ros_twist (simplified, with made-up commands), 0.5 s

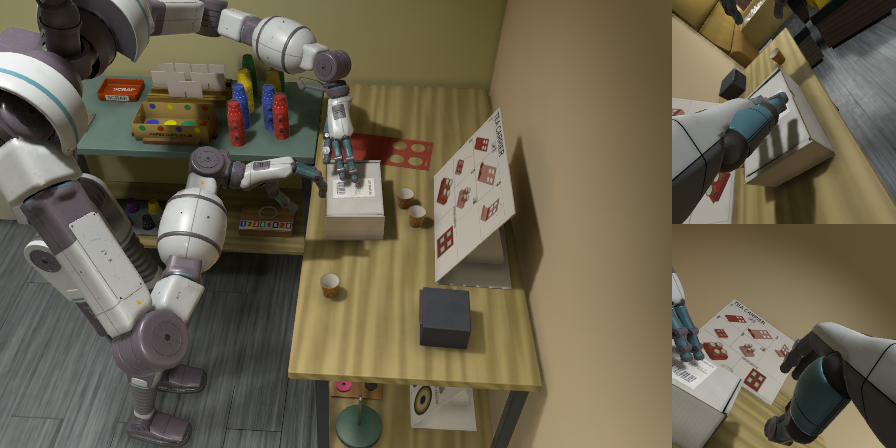R 518 60 199, 62 5 -78, 77 13 62, 70, tips 21 12 153, 30 103 155, 6 103 154. L 581 363 103, 19 13 -97, -24 97 8, 36, tips 72 -128 92, 38 -177 119, 7 -190 126. Base. Camera 737 -1114 1279, -9 71 -70, 99 13 0

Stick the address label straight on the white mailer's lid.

right_twist: {linear: {x: 0.000, y: 0.000, z: 0.000}, angular: {x: 0.00, y: 0.01, z: 0.00}}
right_gripper: {position: 0.070}
right_thumb: {thumb_x: 0.000, thumb_y: 0.000, thumb_z: 0.000}
right_index: {index_x: 0.000, index_y: 0.000, index_z: 0.000}
right_middle: {middle_x: 0.000, middle_y: 0.000, middle_z: 0.000}
left_twist: {linear: {x: -0.021, y: 0.119, z: 0.083}, angular: {x: -0.19, y: -0.05, z: 0.00}}
left_gripper: {position: 0.035}
left_thumb: {thumb_x: 0.000, thumb_y: 0.000, thumb_z: 0.000}
left_index: {index_x: 0.000, index_y: 0.000, index_z: 0.000}
left_middle: {middle_x: -0.002, middle_y: 0.001, middle_z: 0.000}
cmd_vel: {linear: {x: 0.000, y: 0.000}, angular: {z: 0.000}}
